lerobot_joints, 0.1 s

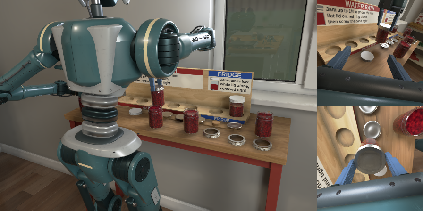R joints 89 8 -98 87 -91 86 -14, 435 21 154, -1 -7 -100, -100 -6 1, 70. L joints -50 41 24 123 131 -43 86, 315 268 145, 64 -74 -18, -76 -65 -1, 88. Torso joints 475. Base. Camera -656 -590 531, 82 45 -36, 47 -88 -5
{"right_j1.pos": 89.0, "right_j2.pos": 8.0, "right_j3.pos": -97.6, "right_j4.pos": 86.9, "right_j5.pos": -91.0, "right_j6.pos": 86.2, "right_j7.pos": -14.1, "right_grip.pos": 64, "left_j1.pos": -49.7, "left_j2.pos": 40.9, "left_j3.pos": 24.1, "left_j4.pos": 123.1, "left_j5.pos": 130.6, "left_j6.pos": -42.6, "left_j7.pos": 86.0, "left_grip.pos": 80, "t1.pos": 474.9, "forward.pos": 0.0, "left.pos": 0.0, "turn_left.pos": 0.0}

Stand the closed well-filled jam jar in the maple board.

{"right_j1.pos": 89.9, "right_j2.pos": 9.7, "right_j3.pos": -98.4, "right_j4.pos": 85.2, "right_j5.pos": -92.7, "right_j6.pos": 85.4, "right_j7.pos": -42.8, "right_grip.pos": 56, "left_j1.pos": -46.9, "left_j2.pos": 43.5, "left_j3.pos": 30.3, "left_j4.pos": 112.1, "left_j5.pos": 136.6, "left_j6.pos": -54.2, "left_j7.pos": 83.9, "left_grip.pos": 80, "t1.pos": 474.8, "forward.pos": 0.0, "left.pos": 0.0, "turn_left.pos": 0.0}
